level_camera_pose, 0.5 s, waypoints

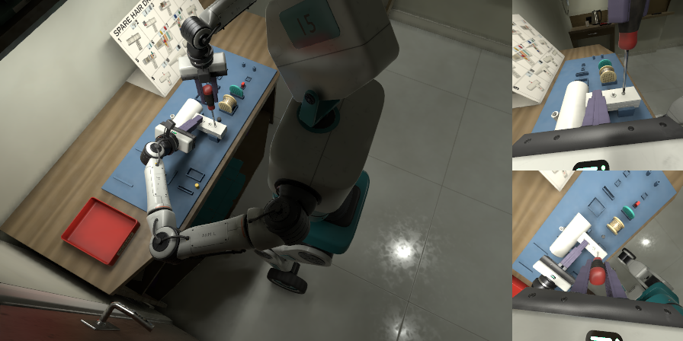R -150 863 676, 0 100 0, 99 0 15, 29. L -208 1007 693, 41 44 80, 89 0 -46, 0. Base. Camera 1091, 0 90 44, 100 0 0
R463716419500600500599500515029 L448752423541544580589500454000 B500500500

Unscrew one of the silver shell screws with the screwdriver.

R462718419500600500588500547000 L448752423541545579589500454000
